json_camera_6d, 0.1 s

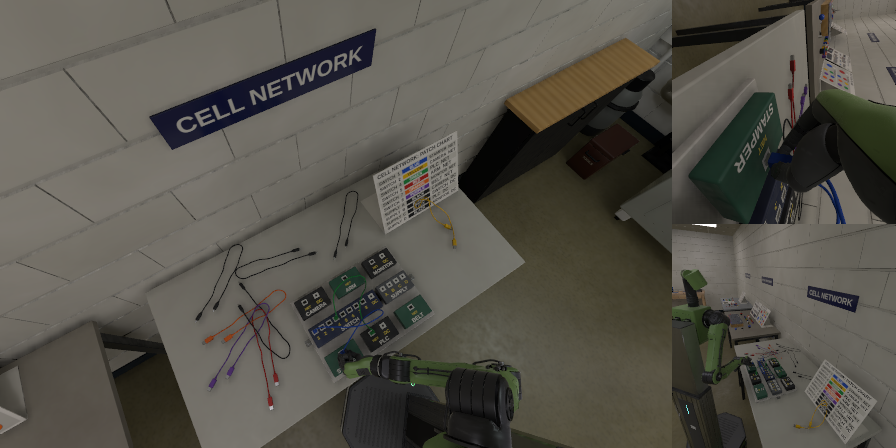R 28 455 1116, -45 -28 85, -82 50 -27, 0, tips 15 38 123, 16 61 125, 7 45 63, -10 43 55. Base. Camera 2116, 2 -42 -91
{"arm": {"position": [0.028, 0.455, 1.116], "rotation": [0.350, 0.822, 0.449, -0.824, 0.498, -0.270], "gripper": 0.000, "thumb": [0.015, 0.038, 0.123], "index": [0.016, 0.061, 0.125], "middle": [0.007, 0.045, 0.063], "ring": [-0.010, 0.043, 0.055]}, "base": [0.000, 0.000, 0.000]}

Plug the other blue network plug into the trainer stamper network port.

{"arm": {"position": [0.032, 0.458, 1.128], "rotation": [0.364, 0.821, 0.440, -0.826, 0.503, -0.254], "gripper": 0.000, "thumb": [0.020, 0.067, 0.109], "index": [0.022, 0.028, 0.108], "middle": [0.007, 0.045, 0.063], "ring": [-0.010, 0.043, 0.055]}, "base": [0.000, 0.000, 0.000]}
